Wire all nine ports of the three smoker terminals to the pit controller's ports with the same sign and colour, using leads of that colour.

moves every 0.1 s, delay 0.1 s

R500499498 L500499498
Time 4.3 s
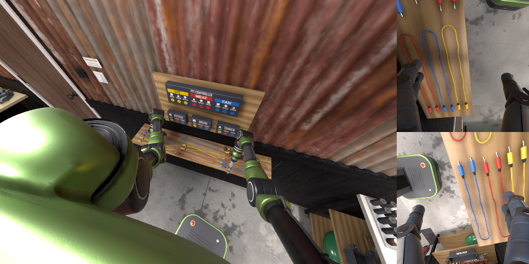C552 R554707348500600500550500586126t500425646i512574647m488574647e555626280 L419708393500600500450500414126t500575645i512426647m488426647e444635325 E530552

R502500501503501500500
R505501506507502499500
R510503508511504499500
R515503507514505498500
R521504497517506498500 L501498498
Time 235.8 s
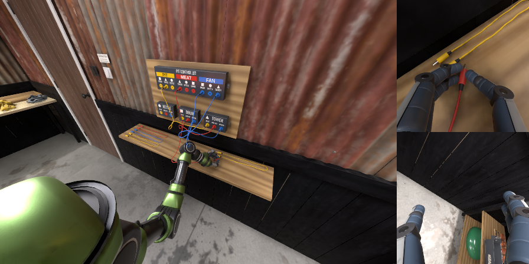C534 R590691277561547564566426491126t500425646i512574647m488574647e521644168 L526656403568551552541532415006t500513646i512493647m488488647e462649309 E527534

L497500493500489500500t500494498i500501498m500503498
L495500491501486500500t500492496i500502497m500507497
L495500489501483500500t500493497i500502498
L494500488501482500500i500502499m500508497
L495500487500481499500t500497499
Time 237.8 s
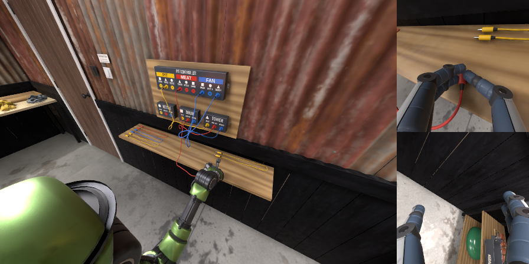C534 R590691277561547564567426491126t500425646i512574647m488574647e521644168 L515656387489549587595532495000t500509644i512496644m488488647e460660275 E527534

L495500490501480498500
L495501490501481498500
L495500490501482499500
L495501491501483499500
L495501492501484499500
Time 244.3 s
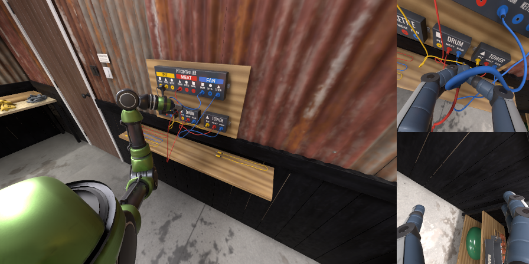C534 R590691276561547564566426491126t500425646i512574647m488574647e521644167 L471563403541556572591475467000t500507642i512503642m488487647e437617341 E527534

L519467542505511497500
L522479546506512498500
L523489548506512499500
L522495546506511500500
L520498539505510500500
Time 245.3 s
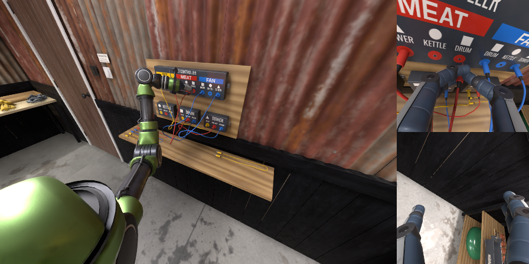C534 R590691276561547564566426491126t500425646i512574647m488574647e521644167 L484554431560547565579478443000t500507642i512503642m488487647e442598351 E527534

L500499498
hold
hold
L501498498
L502498497
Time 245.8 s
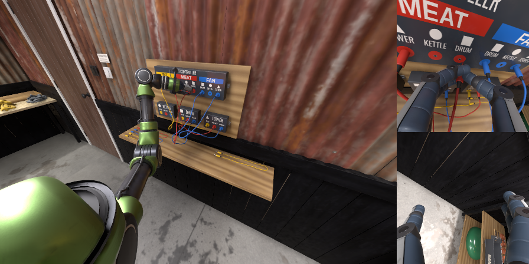C534 R590691276561547564566426491126t500425646i512574647m488574647e521644167 L484554431560547565579478443000t500507642i512503642m488487647e442598351 E527534

hold
hold
hold
hold
hold
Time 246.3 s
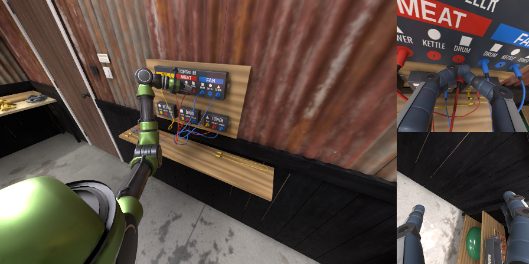C534 R590691276561547564566426491126t500425646i512574647m488574647e521644167 L484554431560547565579478443000t500507642i512503642m488487647e443599351 E527534

hold
hold
L501498499500498500500
L501498499499496500500
L501499499499494501500
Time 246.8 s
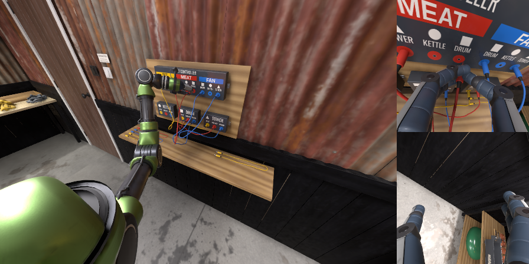C534 R590691276561547564566426491126t500425646i512574647m488574647e521644167 L484553431558547566580478445000t500507642i512503642m488487647e443599351 E527534

L502499498499493501500
L502499498499493501500
L502498498499493501500
L501498499499493501500
L501499499499493501500
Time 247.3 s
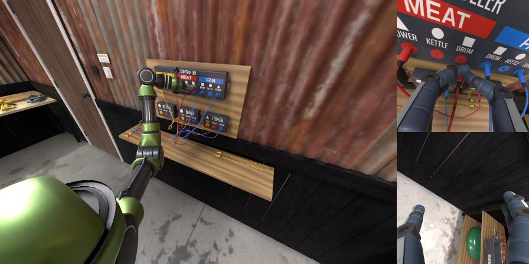C534 R590691276561547564566426491126t500425646i512574647m488574647e521644167 L484554431551549570585478453000t500507642i512503642m488487647e445600351 E527534

L501499499499493500500
L502499499499493500500
L502499499499493501500
L502499499499493501500
L501499498
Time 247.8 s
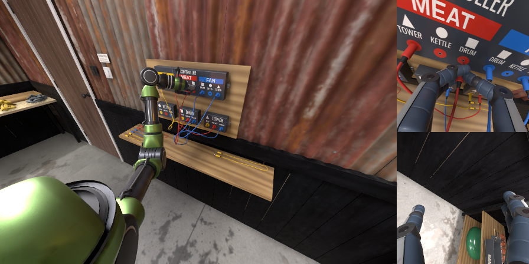C534 R590691276561547564566426491126t500425646i512574647m488574647e521644167 L485554431543551574590478463000t500507642i512503642m488487647e447602350 E527534

hold
hold
hold
L501499499
hold
L502499501
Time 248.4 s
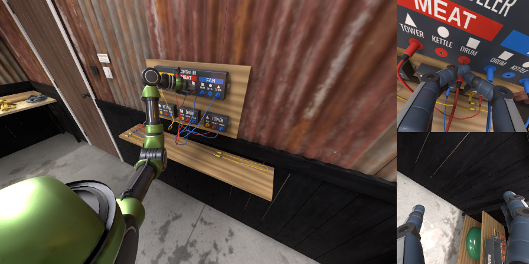C534 R590691276561547564566426491126t500425646i512574647m488574647e521644167 L485554432541551575591478465000t500507642i512503642m488487647e448602350 E527534

L502499501
L502499502
L502499502
L503499503
L503499503
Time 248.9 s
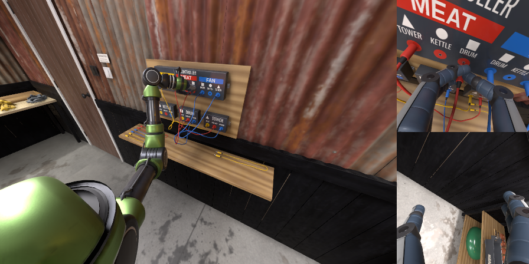C534 R590691276561547564566426491126t500425646i512574647m488574647e521644167 L485554433541551575591478465000t500507642i512503642m488487647e448602350 E527534

hold
hold
hold
hold
Lt500475484i500513492m500529485
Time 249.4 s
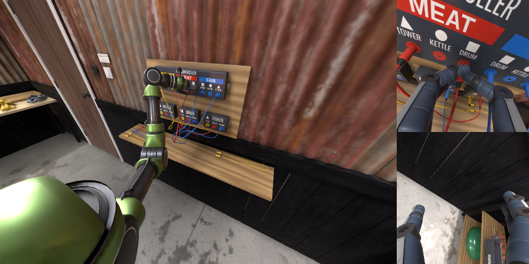C534 R590691277561547564566426491126t500425646i512574647m488574647e521644168 L486554434541552575591478465000t500507642i512503642m488487647e449601351 E527534

L503499503t500473483i500515491m500530484
L505499505t500473482i500515490
L506500506
L506501506m500532483
L505501505
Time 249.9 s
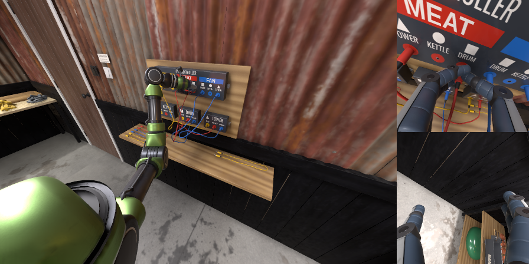C534 R590691277561547564566426491126t500425646i512574647m488574647e521644168 L487554435541552575591478465000t500505641i512504641m488487647e449600351 E527534

Lt500476485
L504501505
L504501505
L504501505
L504501505
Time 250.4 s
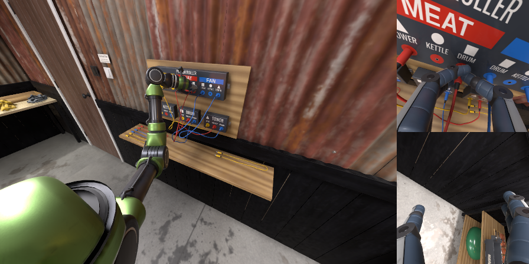C534 R591691277561547564566426491126t500425646i512574647m488574647e521645168 L487554436541552575591478465000t500505641i512504641m488487647e450600352 E527534

hold
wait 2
L504501505m500533482
L505501506
hold
L504500506
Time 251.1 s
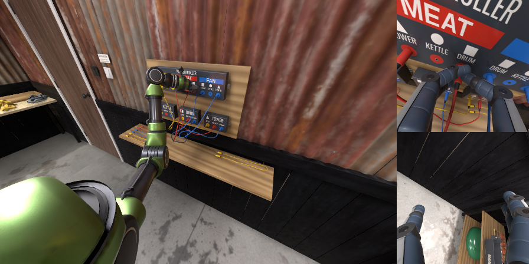C534 R591691277561547564566426491126t500425646i512574647m488574647e521645168 L488554436541552575591478466000t500505640i512504641m488487647e450600352 E527534

hold
L504501506
Lt500476484m500531483
L504502506
hold
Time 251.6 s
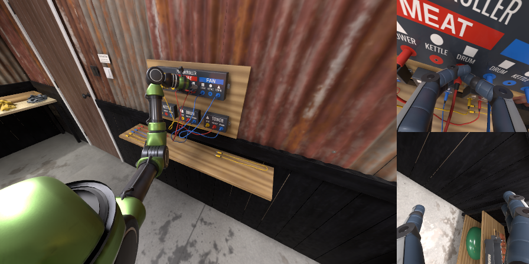C534 R591691277561547564566426491126t500425646i512574647m488574647e521645168 L488554437541552575591478466000t500504640i512504641m488487647e450600352 E527534

L505502506
L505501506
Lt500478487m500532483
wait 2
L503501506
hold
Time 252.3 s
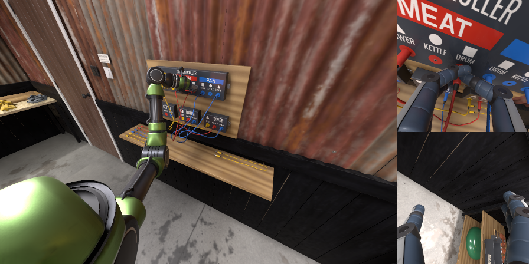C534 R591691277561547564566426491126t500425646i512574647m488574647e521645168 L488554437541552575591478466000t500503639i512504641m488486648e451600352 E527534

hold
L504501506
hold
L505500506
L504499506
hold
L503500507
L503501507
L503502507
L504502506
L505502506
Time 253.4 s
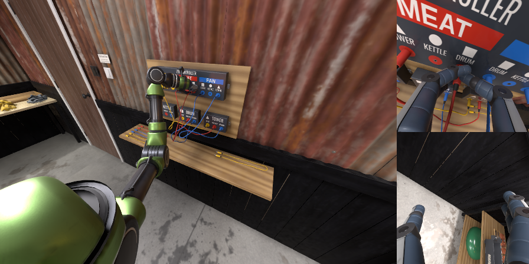C534 R591691277561547564566426491126t500425646i512574647m488574647e521645169 L488554437541552575591478466000t500503639i512504641m488486648e451600352 E527534

L506501506
L506500506
L505500506
L504500506
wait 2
L501500501500500500500
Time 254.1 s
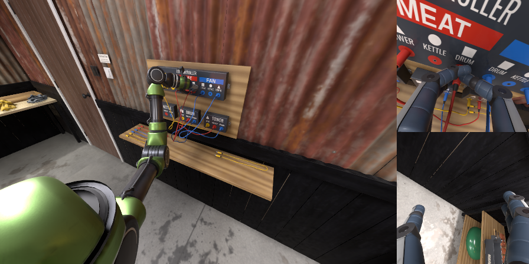C534 R591691277561547564566426491126t500425646i512574647m488574647e521645168 L488554437541552575591478466000t500502639i512504640m488486648e451599352 E527534

L501499501
L500499500
L499498498
hold
hold
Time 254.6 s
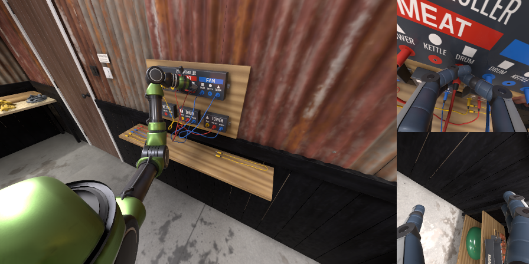C534 R590691277561547564566426491126t500425646i512574647m488574647e521644168 L487554436541552575591478466000t500502639i512504640m488486648e450600351 E527534

L499498499501500500500
hold
Lt500478486i500514492
L500498499
L502498503
L503499505
L505499508
L505500508
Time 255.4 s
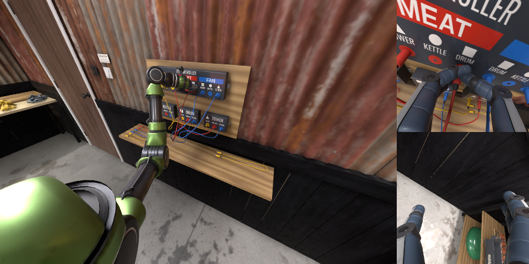C534 R590691277561547564566426491126t500425646i512574647m488574647e521644168 L488554437541552575591478466000t500502639i512504641m488485648e450599352 E527534

L505500508
L505501508
hold
L505501509
L504501508
hold
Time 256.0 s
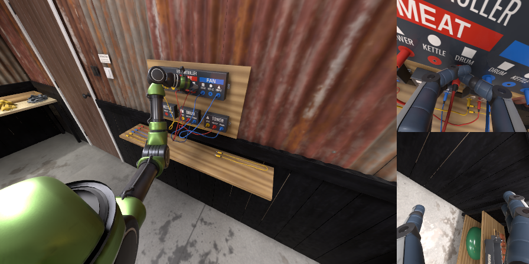C534 R591691277561547564566426491126t500425646i512574647m488574647e521645169 L489554437540552575591478466000t500501638i512504641m488485648e451599353 E527534

hold
hold
L505501508
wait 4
L504501508
hold
L505502508
hold
hold
L506501507
hold
hold
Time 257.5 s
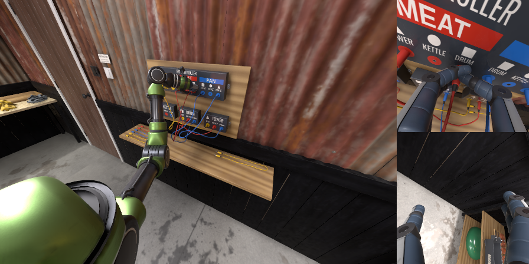C534 R591691277561547564566426491126t500425646i512574647m488574647e521645169 L489554437540552575591478466000t500501638i512504641m488485648e451599353 E527534

L505501508
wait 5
L505500508
hold
L504500508
L504501509
L504502508
hold
L505502508
L506502507
L506501507
L506500507
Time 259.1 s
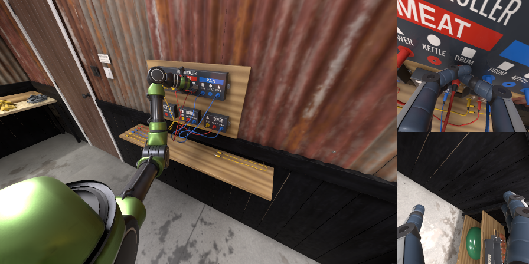C534 R591691277561547564566426491126t500425646i512574647m488574647e521645169 L489554437540552575591478466000t500501638i512504641m488485648e451599353 E527534

L506500508
L505501508
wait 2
L502500502
L501499502
L499498500
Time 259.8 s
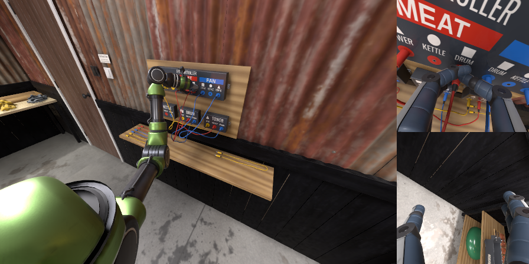C534 R591691277561547564566426491126t500425646i512574647m488574647e521645168 L488554437540552575591478466000t500501638i512504641m488485648e451599352 E527534

L498497498
hold
hold
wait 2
L502498502
L504498506
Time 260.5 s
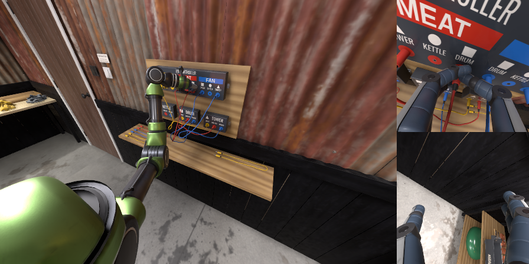C534 R590691276561547564566426491126t500425646i512574647m488574647e521644167 L488554436541552575591478466000t500502639i512505641m488485648e450599351 E527534

L505499508
L505500509
L505500509
L505501509
L505501509
